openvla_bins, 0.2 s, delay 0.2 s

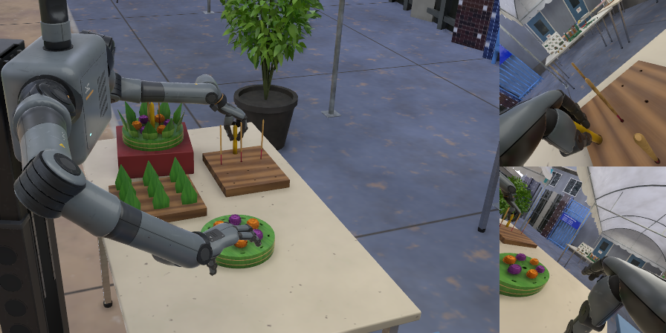R -46 206 1460, 28 59 76, 70 -67 26, 96, tips 17 -13 122, 29 106 123, 6 107 125, -18 107 121. L -52 -109 2213, -3 88 47, -95 12 -29, 6, tips 17 -34 123, 24 -55 124, 6 -58 124, -13 -41 58. Base. Camera 1038, 3 -88 -47

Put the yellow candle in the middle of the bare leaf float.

128 128 128 128 128 128 255 128 128 128 128 128 128 128 128 128 128 128 128 140 104 103 128 128 128 0 128 127 128 128 128 128 128 128 128 128 128 128 128 128 128
